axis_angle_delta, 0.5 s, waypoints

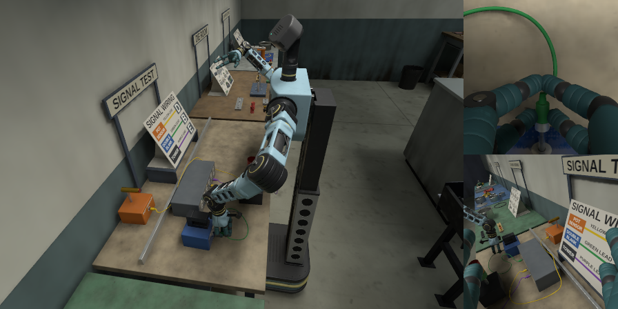R 397 -366 543, 37 91 -16, 89 -40 -21, 112, tips 19 -66 131, 19 66 131, -19 66 131, -19 -66 131. L 265 415 56, -16 0 -99, 3 100 0, 0, tips 19 6 130, 19 -4 130, -19 -10 131, -19 14 131. Base. Camera 99 1082 973, 15 -79 -59, -98 -17 -3

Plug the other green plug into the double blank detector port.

right position: 0.0 0.1 0.0
left position: 1.6 0.1 -0.1; rotation: -0.08 -1.00 -0.01 4.8; thumb: 0.0 -1.0 -0.5; index: 0.0 1.7 -1.0; middle: 0.0 2.0 -1.0; ring: 0.0 -2.0 -0.9
base: -0.1 -0.1 0.0
